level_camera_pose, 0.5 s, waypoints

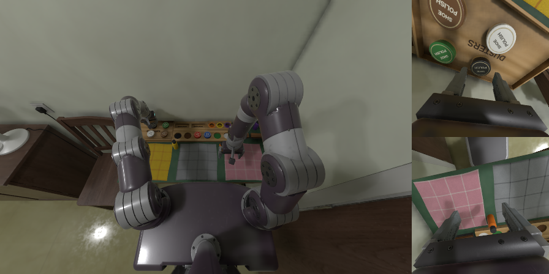R 128 693 314, 0 100 0, -100 0 0, 94. L -380 780 608, -8 96 28, -97 0 -26, 58. Base. Head 0 58. Camera 845, 0 85 53, 100 0 0
R532673328500600500400500500094 L405695402492596528403500474058 B500500500 E500500

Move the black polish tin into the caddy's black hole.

L406702402492596528404500473058
